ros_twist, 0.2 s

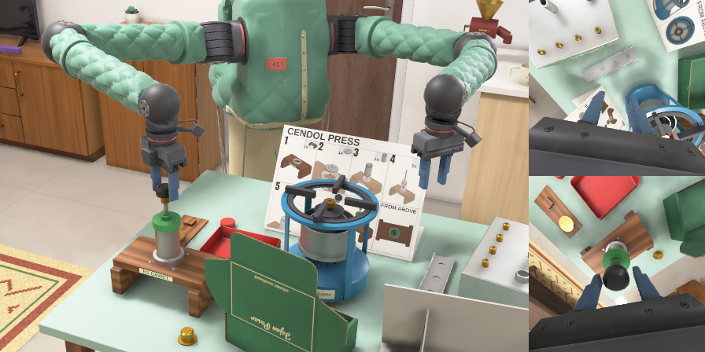R 823 -519 274, 0 0 -100, 90 44 0, 54. L 983 67 300, 0 0 -100, 19 -98 0, 42. Base. Camera 2159 -685 992, -85 26 -45, 28 96 1

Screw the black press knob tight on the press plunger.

right_twist: {linear: {x: -0.005, y: 0.001, z: 0.106}, angular: {x: 0.00, y: 0.00, z: 0.00}}
right_gripper: {position: 0.054}
left_twist: {linear: {x: 0.000, y: 0.000, z: 0.000}, angular: {x: 0.00, y: 0.00, z: 0.00}}
left_gripper: {position: 0.042}
cmd_vel: {linear: {x: 0.000, y: 0.000}, angular: {z: 0.00}}
